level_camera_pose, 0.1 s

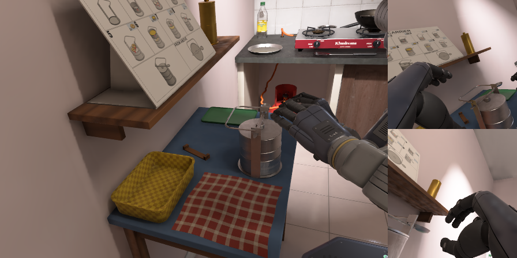R 275 419 800, -67 17 73, -1 -98 22, 24, tips 15 27 125, 24 66 125, 6 66 125, -10 41 66, -21 39 60. L 198 318 500, -6 64 77, 41 72 -56, 96, tips 15 12 123, 21 -106 124, 4 -106 125, -13 -107 122, -28 -104 102. Base. Camera 590, -5 50 87, 99 10 0
R569605450433517573499402522024t500500500i500500500m500500500r500500500l500500500 L550580375494564577541572444096t500500500i500500500m500500500r500500500l500500500 B500500500

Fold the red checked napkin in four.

R575605448433516573499402522024l499500500
